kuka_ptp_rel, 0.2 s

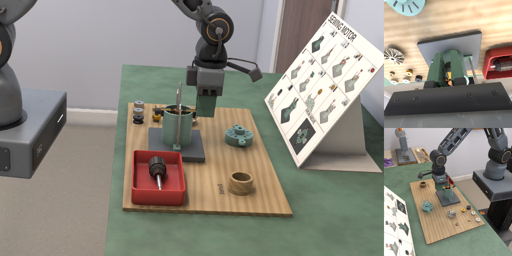R joints -13 30 103 0 47 6, 505 103 905, -1 0 -100, 13 -99 0, 12. Torso joints 482. Base. Camera 505 -1205 1409, -2 92 -39, 99 5 8

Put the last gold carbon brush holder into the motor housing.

GRIP(25.4)
